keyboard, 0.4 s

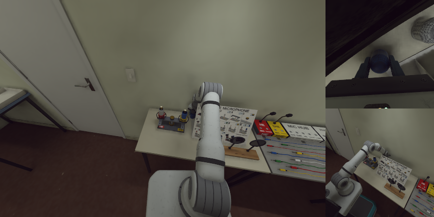R 291 822 696, 2 100 3, 80 0 -60, 44. Base. Camera 849, 0 72 69, 100 0 0

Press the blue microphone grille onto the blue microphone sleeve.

> a10 r51 s7 q5 j1 x9
